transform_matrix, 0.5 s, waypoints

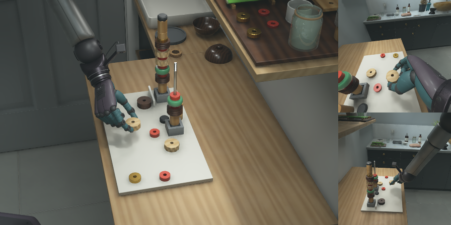R 536 84 78, 64 -1 -77, -2 -100 0, 23, tips 15 19 124, 15 71 125, 7 44 68, -10 40 60, -21 40 54. Base. Camera 815 -1091 1061, -12 78 -62, 99 15 1
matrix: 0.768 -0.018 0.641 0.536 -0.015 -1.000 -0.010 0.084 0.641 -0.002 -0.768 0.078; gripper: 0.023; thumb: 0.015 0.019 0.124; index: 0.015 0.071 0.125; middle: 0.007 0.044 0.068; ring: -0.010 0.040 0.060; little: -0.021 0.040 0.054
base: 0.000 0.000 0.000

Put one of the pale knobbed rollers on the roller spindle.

matrix: 0.743 0.233 0.627 0.565 0.180 -0.972 0.148 0.097 0.644 0.003 -0.765 0.202; gripper: 0.009; thumb: 0.016 0.035 0.121; index: 0.017 0.057 0.122; middle: 0.007 0.044 0.064; ring: -0.009 0.041 0.057; little: -0.021 0.040 0.052
